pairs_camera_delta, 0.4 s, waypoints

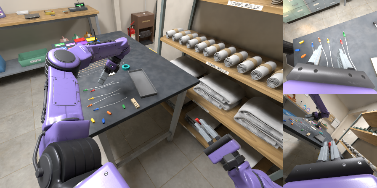R 217 111 501, -45 -69 56, 63 -70 -35, 11. L -218 -79 752, -57 77 29, -16 -45 88, 50. Camera 557, 0 -74 -68

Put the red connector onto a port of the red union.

R: position x=+0 y=+0 z=+0 grip=-6 | L: position x=-63 y=+19 z=+56 rotation rx=+7.8 ry=-28.7 rz=+8.6
